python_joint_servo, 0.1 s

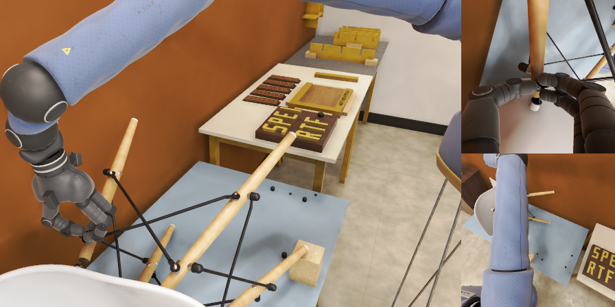R joints 105 1 -136 58 -65 39 -25, 952 -52 355, -12 -8 -99, -98 16 11, 1, tips 0 -13 158, 15 9 159, -15 13 160. Torso joints 756. Base. Camera 686 528 889, -5 -86 -51, -100 6 0
arm.servo_j([1.841, 0.025, -2.378, 1.020, -1.141, 0.687, -0.431])
arm.gripper.move(0.001)
arm.move_thumb(0.000, -0.013, 0.158)
arm.move_index(0.015, 0.009, 0.159)
arm.move_middle(-0.015, 0.013, 0.160)
torso.move(0.756)
base.move(0.000, 0.000, 0.000)

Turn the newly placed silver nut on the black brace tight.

arm.servo_j([1.792, 0.068, -2.256, 0.976, -1.243, 0.652, -0.070])
arm.gripper.move(0.000)
arm.move_thumb(0.000, -0.006, 0.154)
arm.move_index(0.015, 0.006, 0.157)
arm.move_middle(-0.015, 0.007, 0.156)
